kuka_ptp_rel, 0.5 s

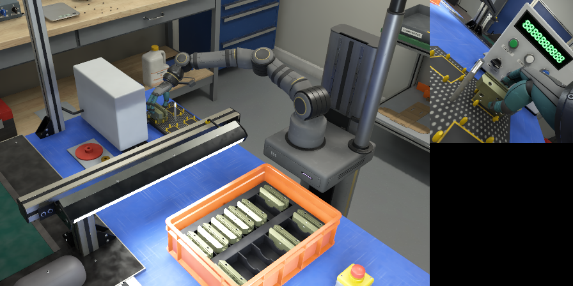R joints -79 -76 -111 59 -12 55 -70, 392 -464 51, 32 13 -94, 94 2 33, 37, tips 14 15 105, 18 65 105, 4 64 105. Torso joints 511. Base. Camera 1278 831 1051, -55 -59 -59, -75 66 3

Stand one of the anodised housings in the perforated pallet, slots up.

PTP_REL {A1 -0.50, A2 -0.01, A3 -0.02, A4 -0.36, A5 -0.06, A6 -0.06, A7 0.23}
GRIP(43.7)
SET_thumb({thumb_x -1.7, thumb_y -27.1, thumb_z 6.8})
SET_index({index_x 0.5, index_y 18.2, index_z 2.8})
SET_middle({middle_x -0.2, middle_y 12.5, middle_z 2.2})
